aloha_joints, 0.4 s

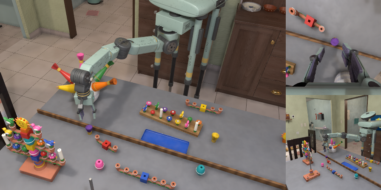R joints 18 105 -102 37 -69 94 -17, 919 7 135, 0 3 -100, 58 -82 -3, 53. Torso joints 616. Base. Camera 1464 776 1085, -59 -46 -66, -63 78 3
[0.320, 1.832, -1.785, 0.643, -1.212, 1.648, -0.305, 0.44, 0.616, 0.000, 0.000, 0.000]

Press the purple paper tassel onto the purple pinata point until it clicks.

[0.285, 1.785, -1.818, 0.608, -1.242, 1.613, -0.230, 0.44, 0.616, 0.000, 0.000, 0.000]
